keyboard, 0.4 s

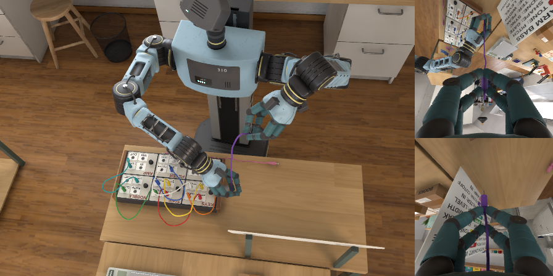R -5 1169 446, 59 74 -31, 47 0 88, 1, tips 19 -7 131, 19 10 132, -19 7 131, -19 -5 131. L 53 853 480, -62 74 -26, 38 0 -92, 0, tips 19 4 131, 19 -7 131, -19 -8 130, -19 11 131. Base. Camera 1383, -7 87 48, 100 8 0

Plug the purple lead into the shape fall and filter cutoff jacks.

R> a45 r12 w23 x1 L> d10 f16 w14 e2
